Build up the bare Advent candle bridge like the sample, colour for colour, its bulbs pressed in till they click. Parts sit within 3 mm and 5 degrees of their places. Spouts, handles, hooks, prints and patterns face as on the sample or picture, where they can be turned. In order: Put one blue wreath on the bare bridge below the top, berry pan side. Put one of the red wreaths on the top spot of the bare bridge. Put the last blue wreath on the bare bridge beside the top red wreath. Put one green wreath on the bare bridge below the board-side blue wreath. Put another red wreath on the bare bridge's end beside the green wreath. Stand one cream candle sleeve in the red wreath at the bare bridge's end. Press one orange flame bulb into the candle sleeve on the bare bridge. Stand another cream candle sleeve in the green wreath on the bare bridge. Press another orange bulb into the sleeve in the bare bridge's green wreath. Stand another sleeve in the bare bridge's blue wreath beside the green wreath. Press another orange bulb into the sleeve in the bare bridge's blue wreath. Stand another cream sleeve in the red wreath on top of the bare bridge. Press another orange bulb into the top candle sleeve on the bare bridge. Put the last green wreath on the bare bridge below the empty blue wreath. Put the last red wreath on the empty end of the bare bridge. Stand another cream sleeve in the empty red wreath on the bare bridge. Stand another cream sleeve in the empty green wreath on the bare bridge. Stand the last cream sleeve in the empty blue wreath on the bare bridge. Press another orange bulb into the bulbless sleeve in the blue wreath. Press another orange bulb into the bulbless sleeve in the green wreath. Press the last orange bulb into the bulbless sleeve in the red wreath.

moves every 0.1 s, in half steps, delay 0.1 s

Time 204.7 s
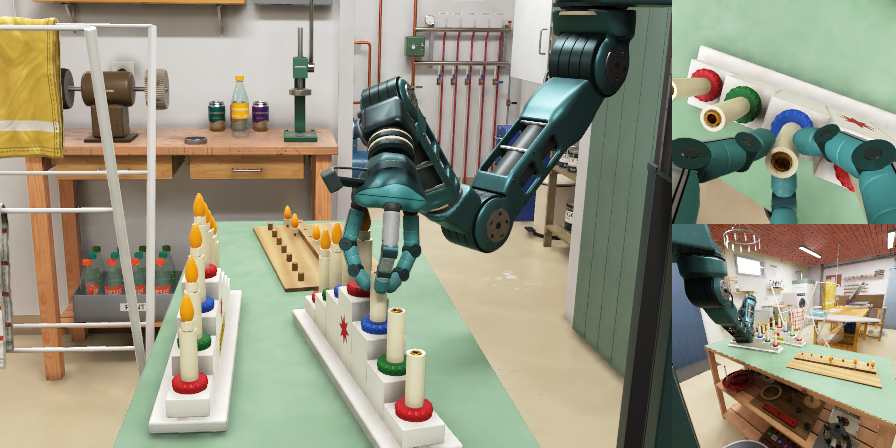C514 R512575486491597477490522597016t500484652i514508652m486508652e552570544

R500446502500500502500t500498500i501501500m499501500
R496416506500502504500t500498500i502501500m498501500
R492400512500504504500t500494500i505503500m495503500
R479400528500506506500t500491500i508505500m492505500
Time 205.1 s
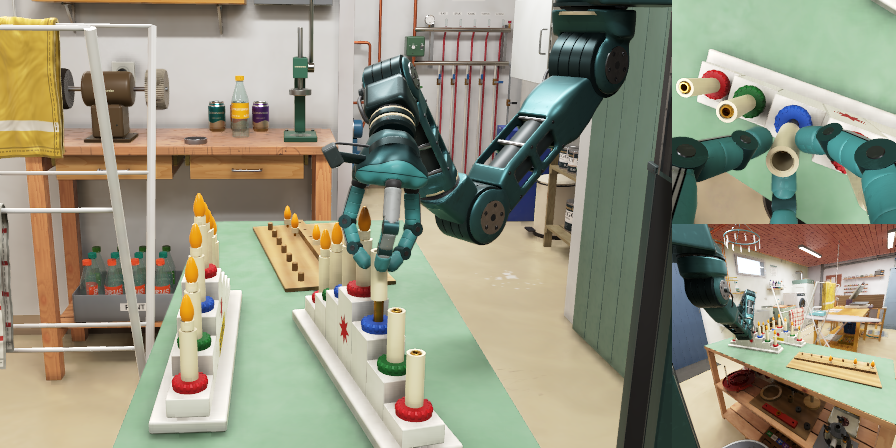C514 R512562486489597477490522597022t500481652i517510653m483510653e547561541

R467412545500510508500
R452436565498516508500
R444456581498520508500
R440476591498522508500
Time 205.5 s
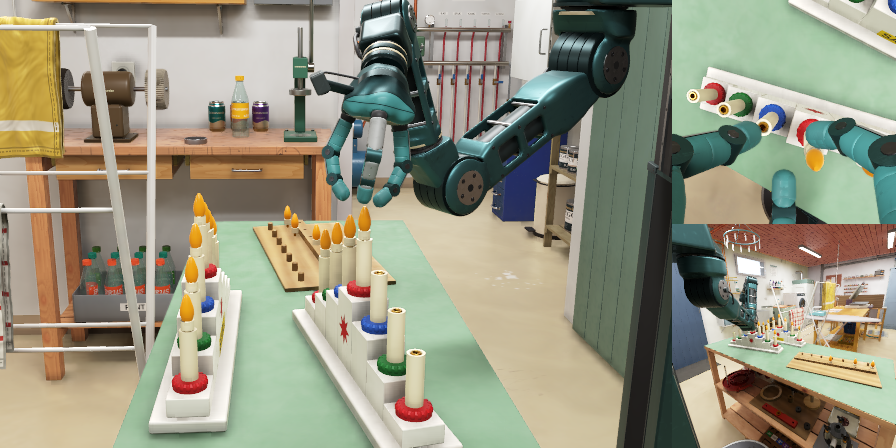C514 R505547495483596477496523597038t500472652i524514653m476514653e540554542

R440488593498522506500
R442500595498522506500
R442506597498524506500
R444510597498524504500
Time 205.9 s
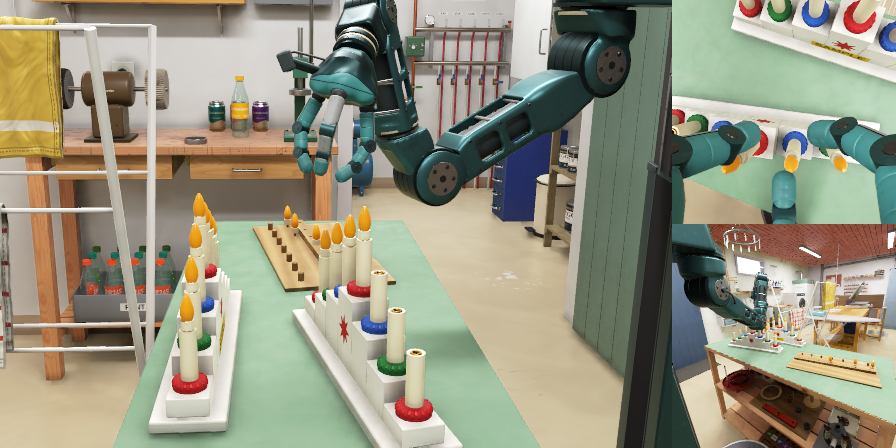C514 R491544517474594479513525596039t500472652i524514653m476514653e532555558

R448512597498524504500
R450516599498524504500
R452518601498524504500
R456520601498524504500
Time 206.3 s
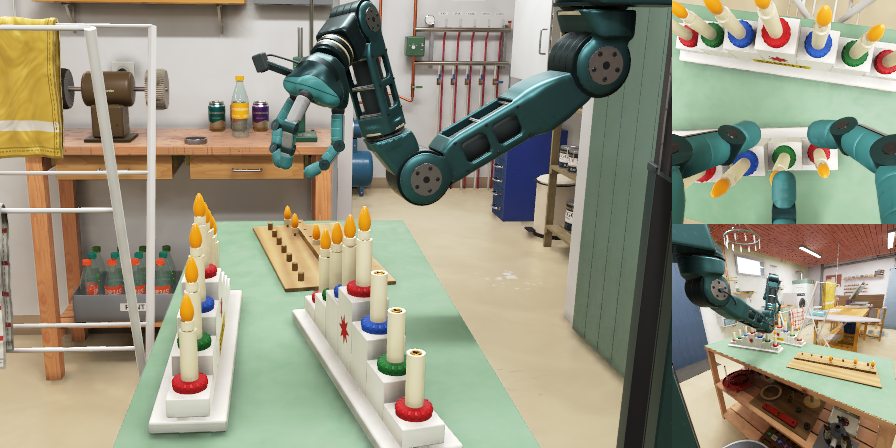C514 R479547538468593482529527592039t500472652i524514653m476514653e531558572

R458520601498524504500
R460522601496524504500
R463524603496526502500
R465524603498526502500
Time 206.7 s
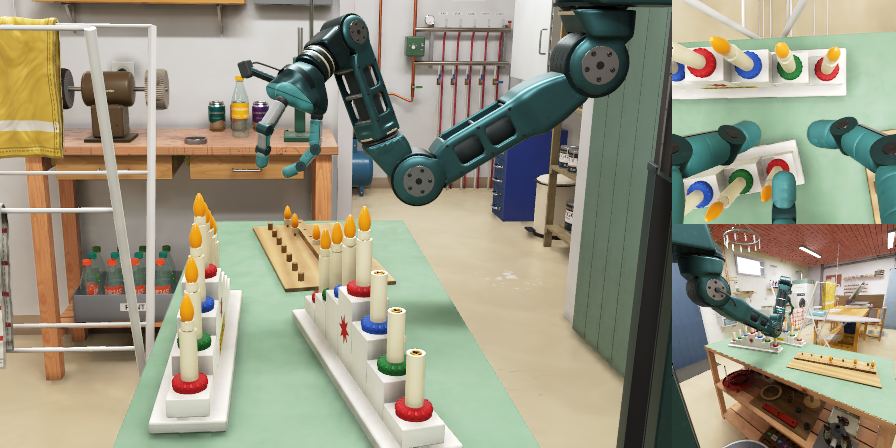C514 R471550557463592485542530586039t500472652i524514653m476514653e532560581

R467524603498526502500
R471528605498524502500
R475528605498524502500
R479528606498526502500
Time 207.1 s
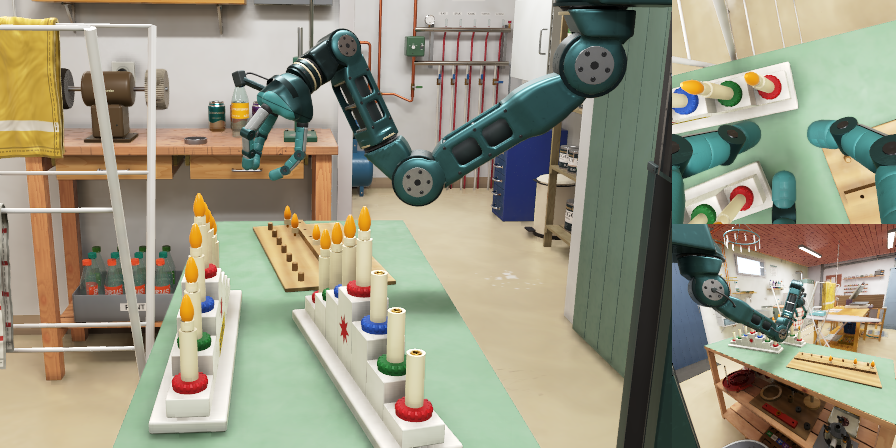C514 R464556580460591490557533576039t500472652i524514653m476514653e534563593

R481528606498526502500
R483528606498526500500
R487528608498526500500
R489530608498526500500
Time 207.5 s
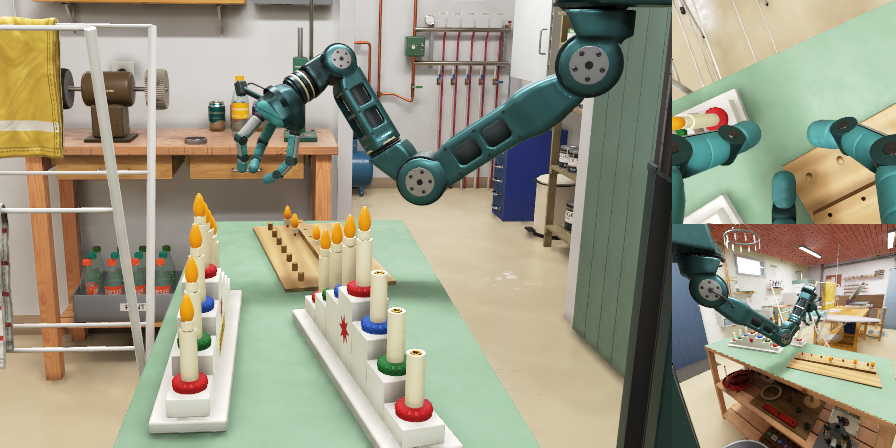C514 R460562603459591496570534563039t500472652i524514653m476514653e538565603

R493532608498524500500
R497530606498524500500
R499530606498526500500
R501530608498526500500
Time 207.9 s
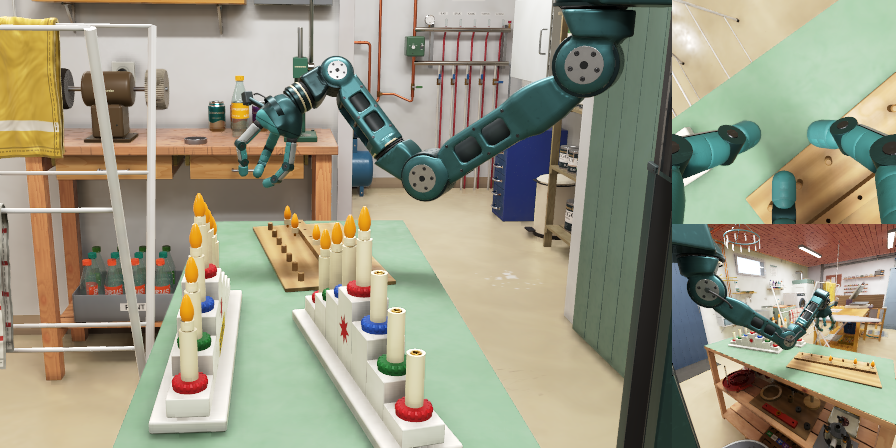C514 R458569626459591502580535549039t500472652i524514653m476514653e542565612

R505532606500526498500
R509532606500526498500
R511534606500524498500
R513534604500524498500
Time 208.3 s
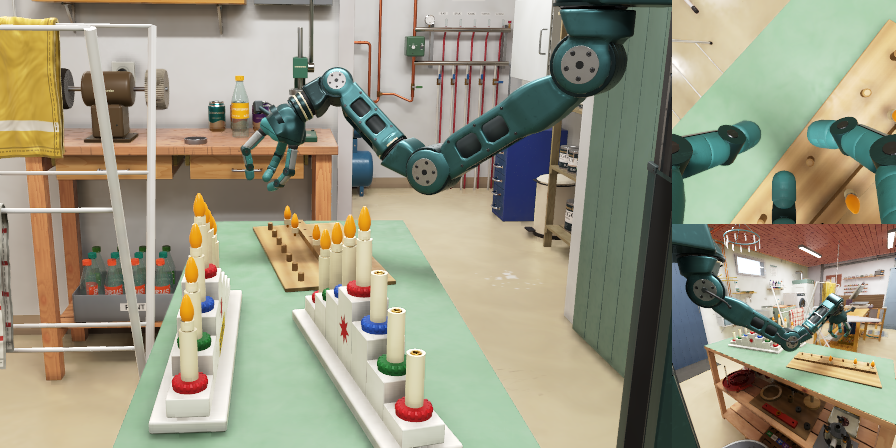C514 R459575649461592508588535532039t500472652i524514653m476514653e545563620

R518534602500524496500
R520536603500524494500
R522538603500524494500
R522540597500524494500
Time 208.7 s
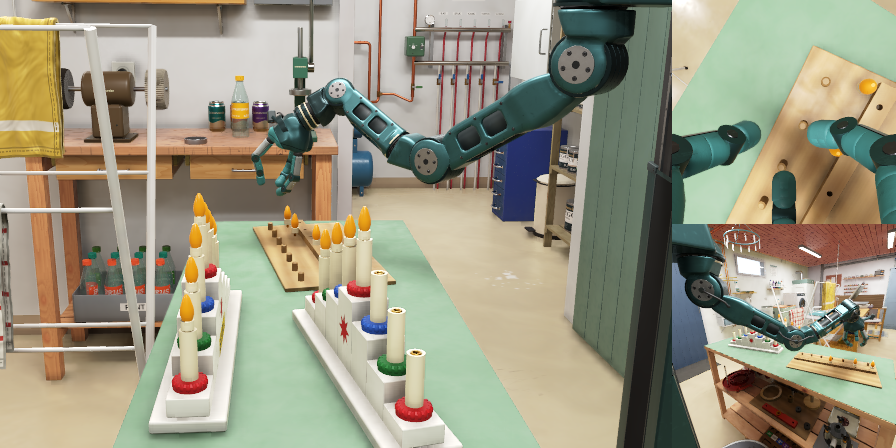C514 R463583671466593514594532516039t500472652i524514653m476514653e547559628

R522544587502520492500
R517546558502514490500
R509542530502508492500
R502524510
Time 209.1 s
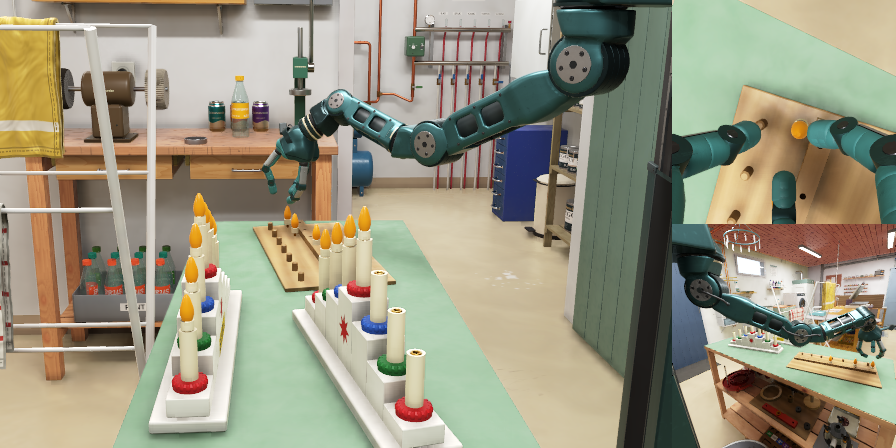C514 R468594690475595518597525501039t500472652i524514653m476514653e547552635

R500508502
hold
hold
hold
hold
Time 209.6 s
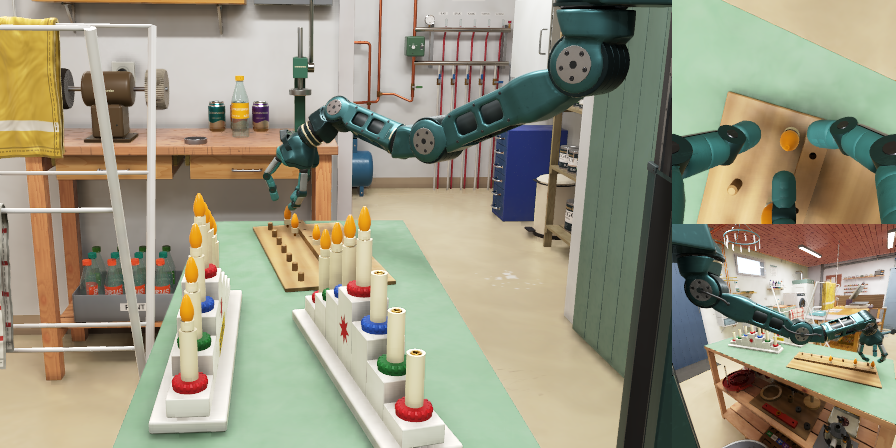C514 R468596691476595519597525501039t500472652i524514653m476514653e547552635

hold
R498500498
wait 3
R502516500t500504501i495497500m505497500
R504532502
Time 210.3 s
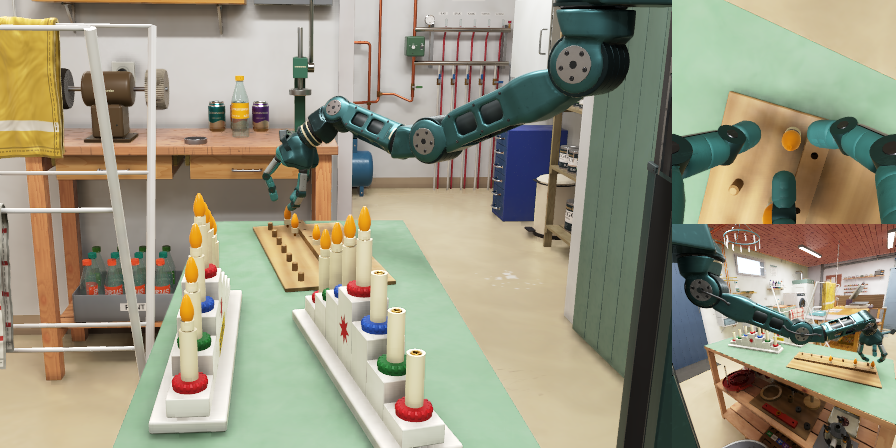C514 R468596691476595519597525501039t500472652i524514653m476514653e547552635

R504540502t500505500i495497500m505497500
R502536502t500506500i495497500m505497500
R502530500t500506500i495497500m505497500
R500524498t500505500i495497500m505497500
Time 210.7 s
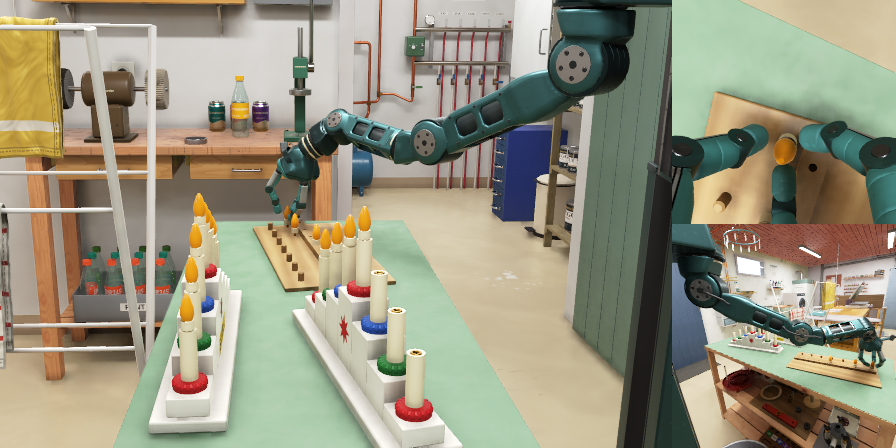C514 R468604691476595519597524501023t500480653i517510653m483510653e547553635

R500512500t500506500i495497500m505497500
R500504500t500506500i495497500m505497500
Rt500506500i495497500m505497500
Rt500505497i493496496m507496496
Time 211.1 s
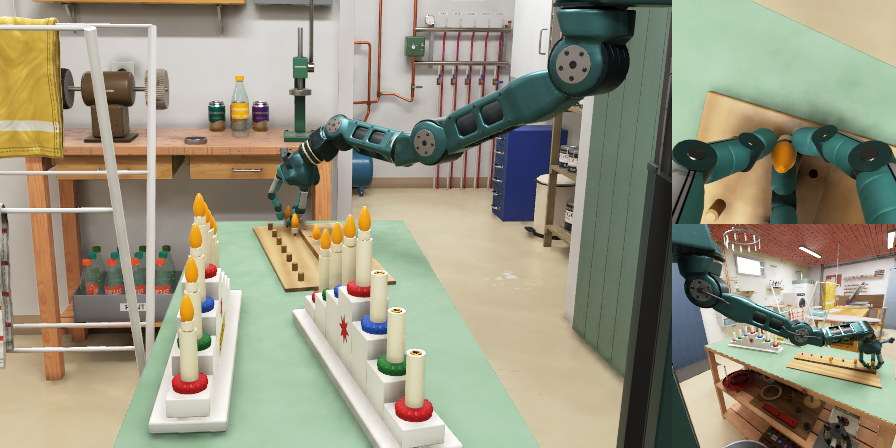C514 R468606691476595519597525501014t500486654i513508654m487508654e547553635

Rt500513492i482490488m518490488
R498498498t500521487i473484479m527484479
R496480490t500521487i472484478m528484478
R493458476500500504500
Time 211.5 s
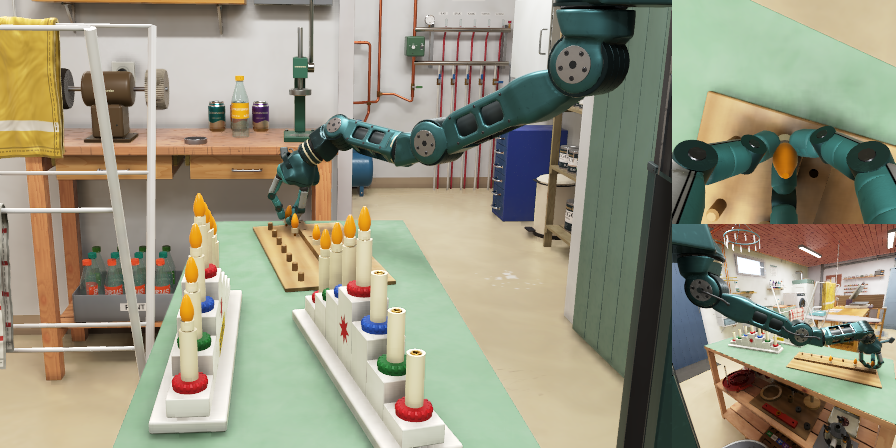C514 R468606691476595519597524501009t500488651i512507652m488507652e547553635

R487444450500498506500
R482440426500498506500
R478442411500498506500
R476446405500496506500
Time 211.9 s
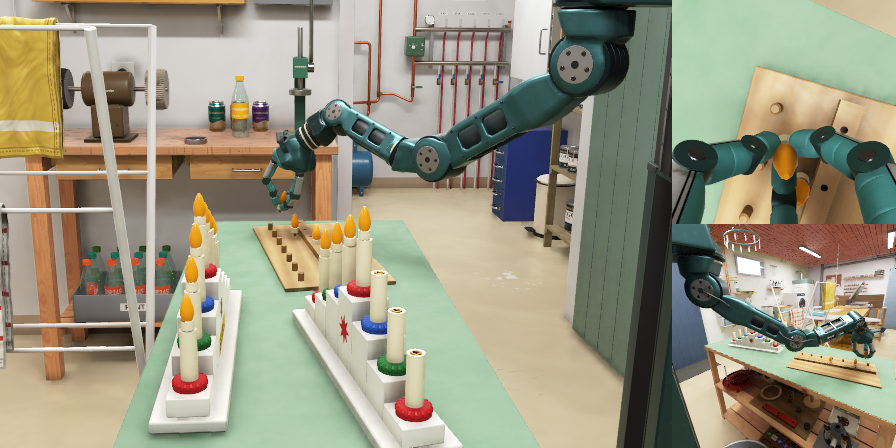C514 R465594679472594519596529502009t500488651i512507652m488507652e548560629

R480450403498496506500
R482452404498496506500
R484456402500494504500
R486456400500494504500
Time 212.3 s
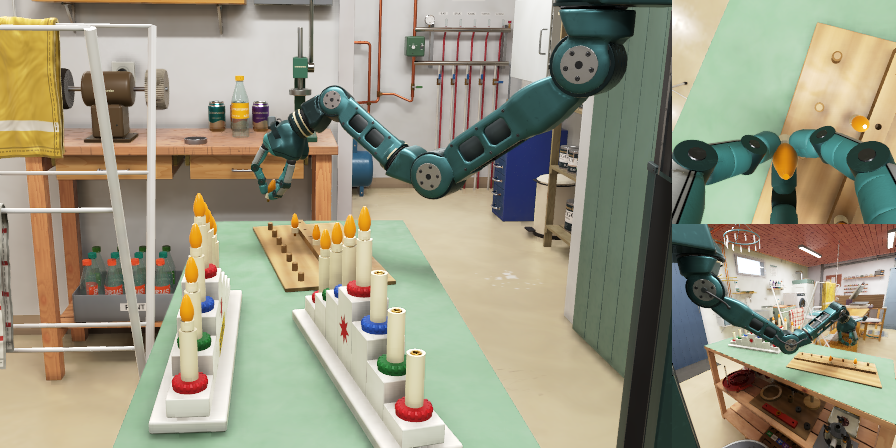C514 R460582656466592518594533505009t500488651i512507652m488507652e546567617

R488458398500494502500
R490458400500492502500
R494460400500492502500
R498462398498492502500
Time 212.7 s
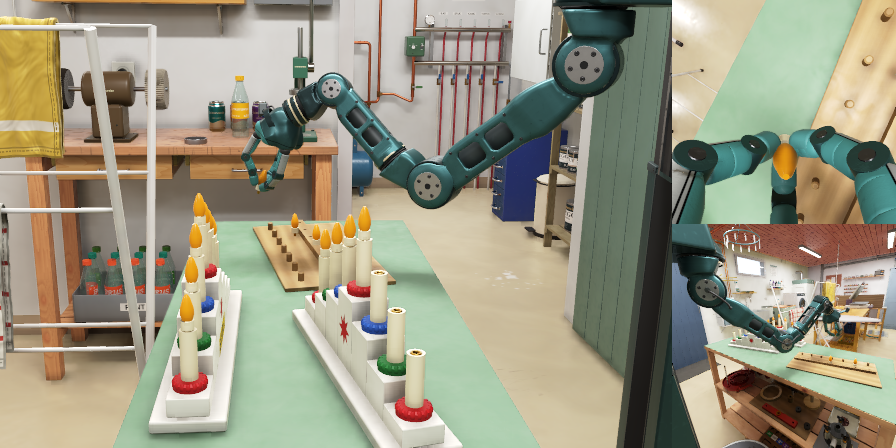C514 R458574637464592517593535510009t500488651i512507652m488507652e544568609

R501464396498490502500
R502464398500490502500
R505464396500490500500
R509464396500488500500t500519489i472485479m528485479
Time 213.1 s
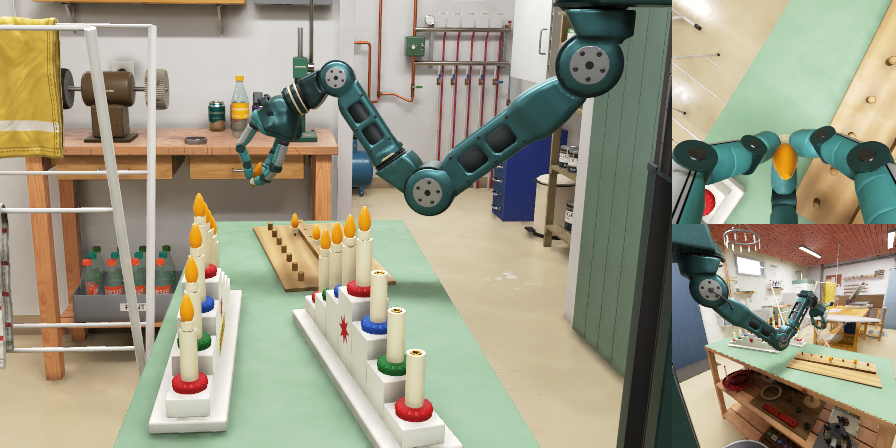C514 R459566615461591514592537516009t500488651i512507652m488507652e541569600

R510466398502488500500i472485479m528485479
R514468398502488500500i472485479m528485479
R519468396500486498500i472485478m528485478
R521470396500486498500i472485478m529485478
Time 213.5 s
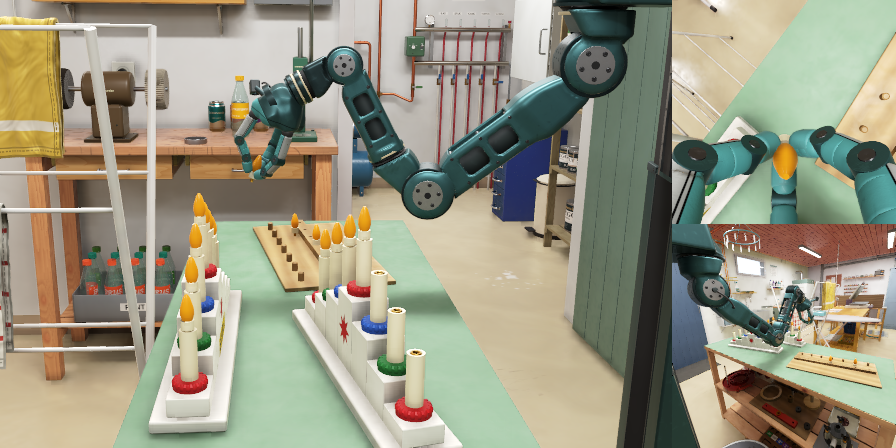C514 R462558590460591511590536525009t500488651i512507652m488507652e537567586

R523472397500486498500i472485479m529485479
R526472399502484498500i472485479m529485479
R528474399502484496500i472485479m529485478
R532476399502484496500i472485479m529485478
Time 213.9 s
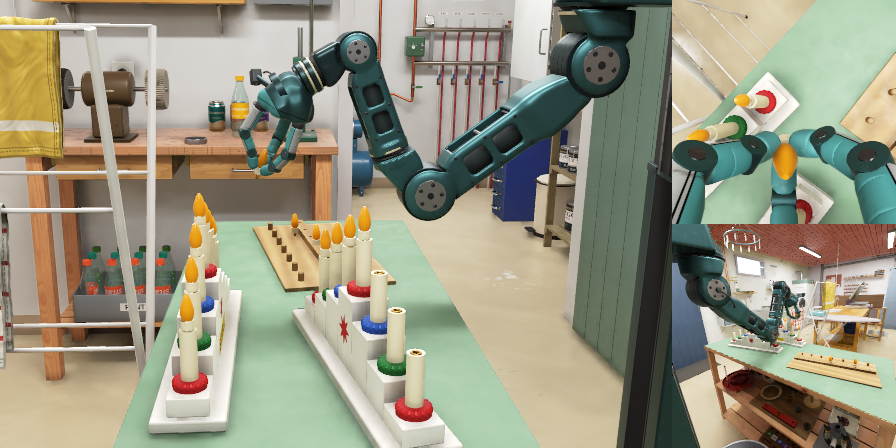C514 R467553570460591508587535534009t500488651i511507652m489507652e536565577

R534476399502482496500i472485479m529485478
R536478399502480496500i472485478m529486478
R540480401502480496500i472485478m529486478
R542482401502478494500i472485478m529486478
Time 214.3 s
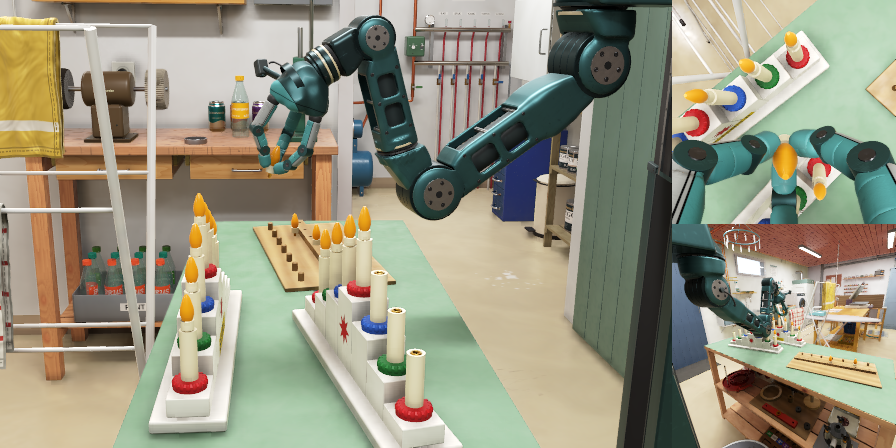C514 R474548549462592504583532546009t500488651i511507652m489507652e535562564

R544486401502478494500i472485479m529486478
R546488403502476494500i472486479m529486478
R550490403502474492500i471486478m529486478
R552492405502474492500i471486478m529486478
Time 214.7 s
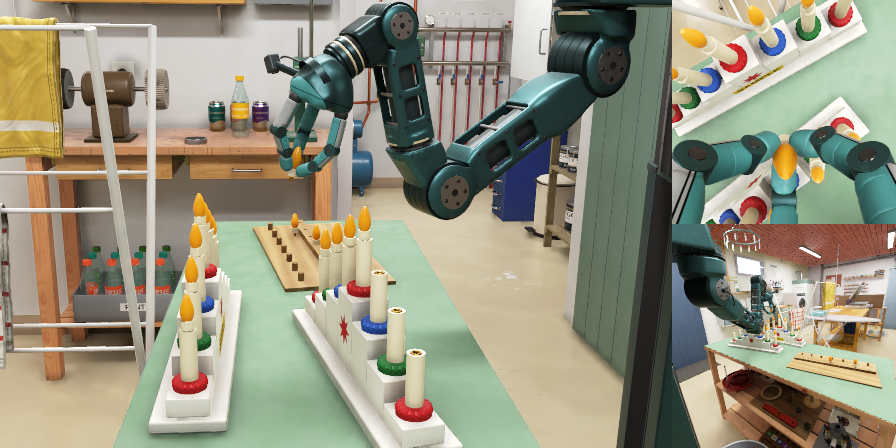C514 R485545525466594500574527562009t500488651i511507652m489507652e539557548

R554498405502472492500i471486478m529486478
R556502407502468492500i471486478m529486478
R556506411502466490500i471486478m529486478
R554512419502466490500i471486478m529486478
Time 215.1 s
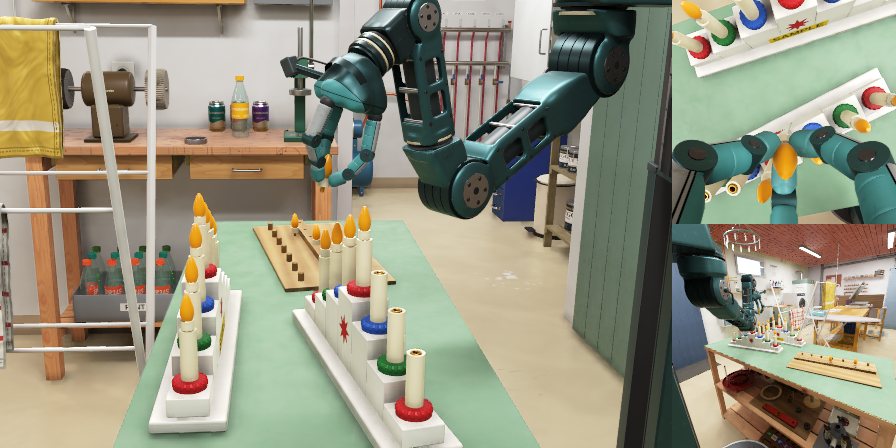C514 R496545507471596495561522576009t500488651i511507652m489507652e543555540

R548518427502464490500i471486478m529486478
R544524437502464490500i471486478m529486478
R537530447502464492500i471486478m529486478
R533536457502464492500i471486478m529486478
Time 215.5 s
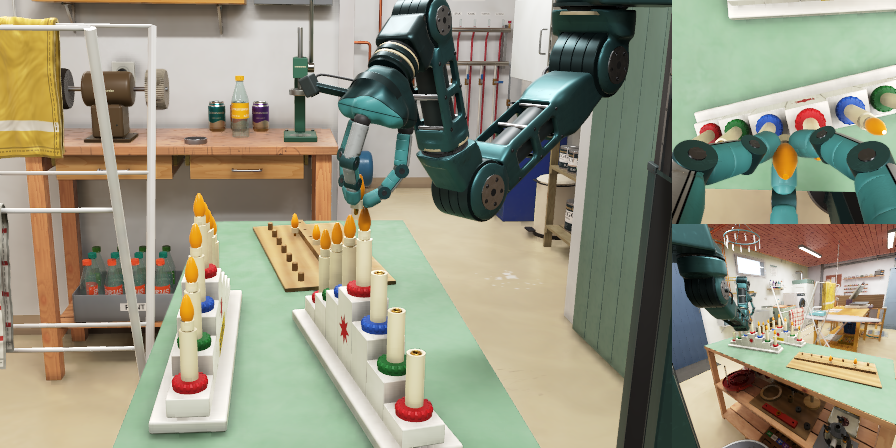C514 R506550492480598492541516590009t500488651i511507652m489507652e547555533

R525542467502466492500i471486478m529486478
R517544476502468494500i471486478m529486477
R508542486500472494500i471486478m529486477
R504534494500478496500i471486478m529486478
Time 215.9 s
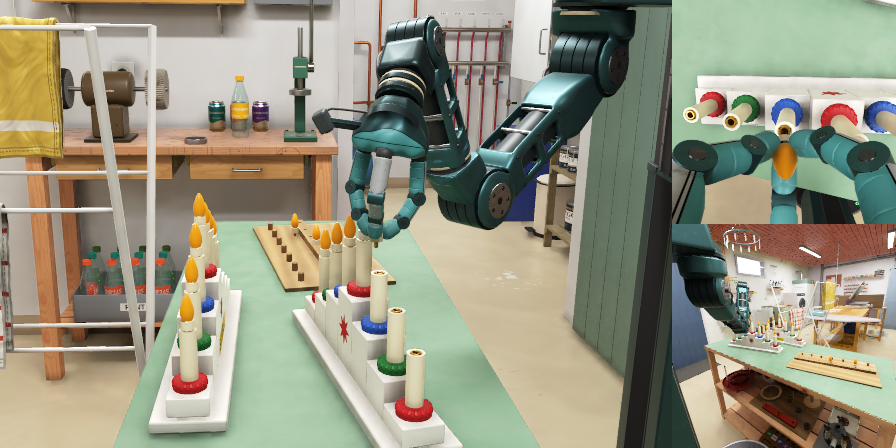C514 R511559486487599490518513598009t500488651i511507652m489507652e549558534

R500518500500488498500i471486478m529486478
Ri471486478m529486478
Ri471486478m529486478
Ri471486478m529486478
Ri471486478m529486478
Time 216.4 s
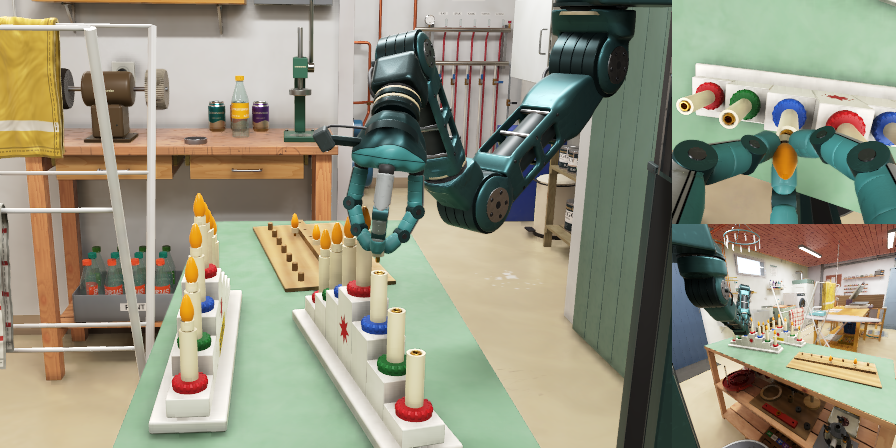C514 R512562485489599489511512599009t500488651i511507652m489507652e549560536

Rt500518489i471486478m529487478
Ri471486478m529487478
R502500502i471486478m529487478
Ri471486478m529487478
Ri471486478m529487478
Ri471486478m530487478
Ri471486478m530487478
R500502498502500500500i471486478m530487478
R502504498508500502500i471486478m530487478
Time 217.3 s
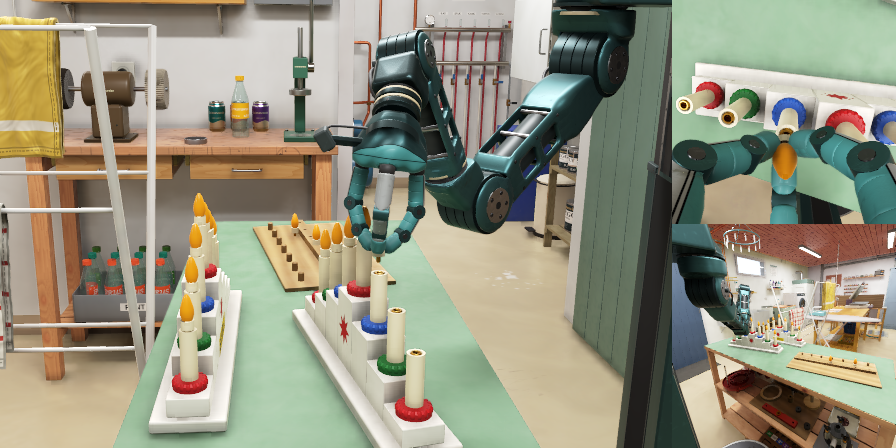C514 R512562485489599489511512599009t500488651i511507652m489507652e550560536

R504508498510500502500i471486478m530487478
R504510500508500502500t500518490i471486478m530487478
R502512500506500502500i471486478m530487478
R500516500i471487478m530487478
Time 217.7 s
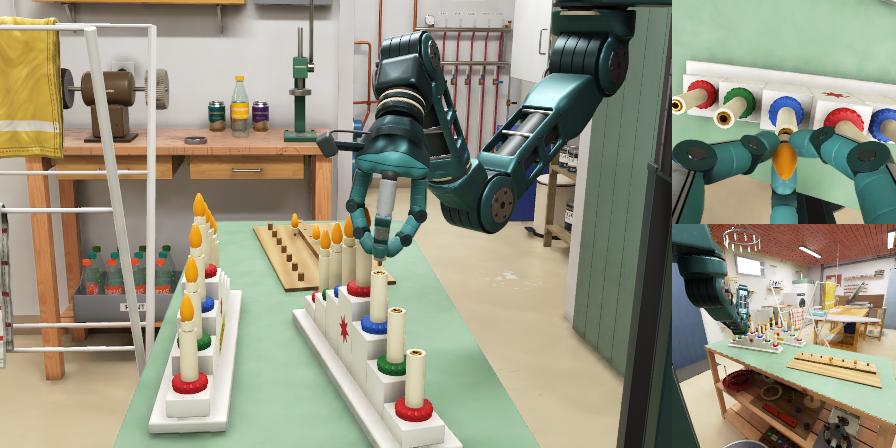C514 R512564485488599494511507599009t500488651i511507652m489507652e551560534

R500520500i471487478m530487478
R500524500i471487478m530487478
R500528500i471487478m530487478
R500534500i471487479m530487478
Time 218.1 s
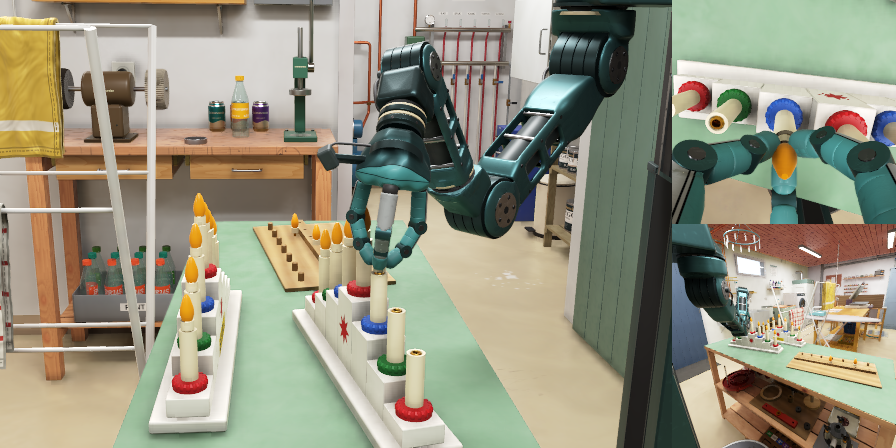C514 R512568485487599496511506599009t500488651i511506652m489507652e552562535

R500540500i471487479m530487478
R500540500t500520488i473485480m527484480
R498534498
R498524498
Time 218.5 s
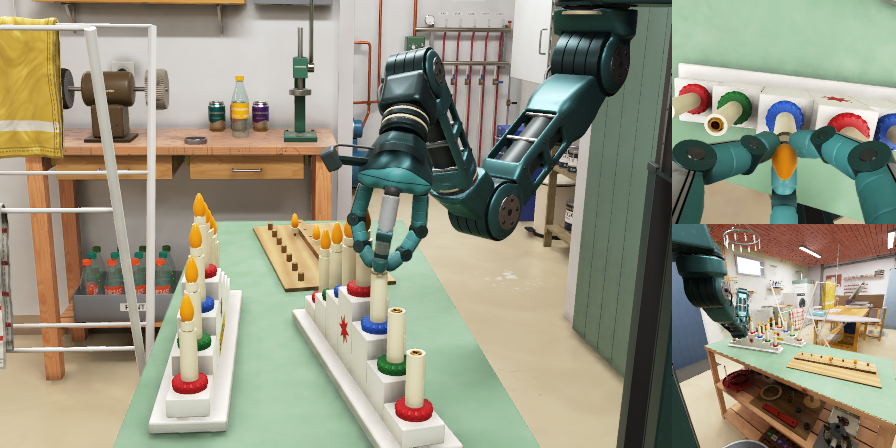C514 R512568485485599493511508599009t500488651i511507651m489506651e553563535

R498514500
R498506500
R500502500
R500502500
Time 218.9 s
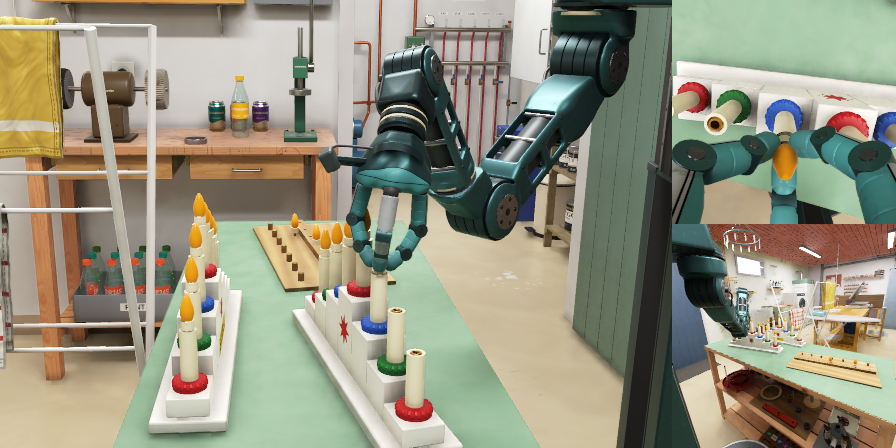C514 R512568485487599495511506599009t500488651i511507651m489507652e552562535

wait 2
R500500500t500511494i485492491m515491491
Rt500501500i499500500m501500500
R500498500t500499500i501500500m499500500
R500494500500502500500t500499500i501501500m499500500
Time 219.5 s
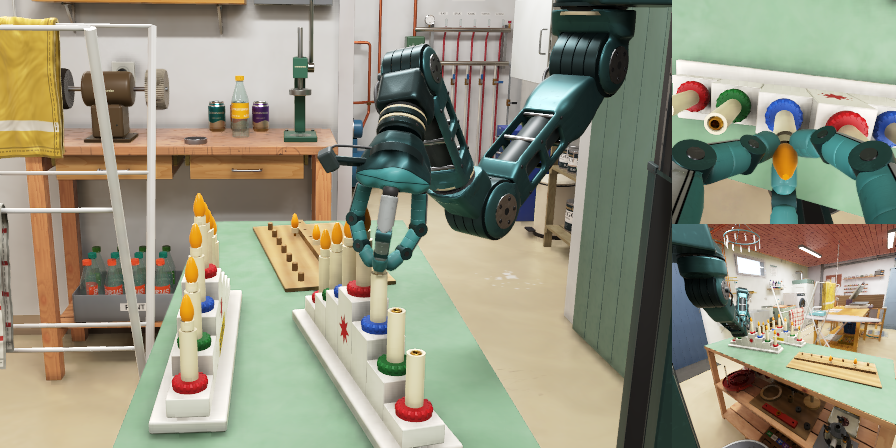C514 R512568485487599496511506599011t500487651i512507652m488507652e552562535

R500476500500508500500t500498499i501501499m499501499
R500454500498518502500t500498499i501501499m498501499
R498436502498526504500t500491500i507504500m492505500
R494430508498532504500t500489501i509505501m490506500
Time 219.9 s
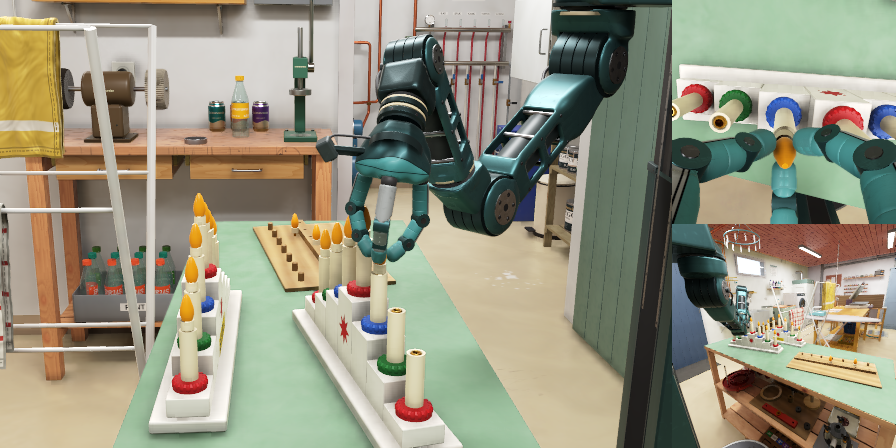C514 R512563485487599496517506598016t500484651i514508652m485508652e552559533

R486434514498536506500m492504500
R477444521498536508500
R467456531496536510500i502501500
R457464543496536510500
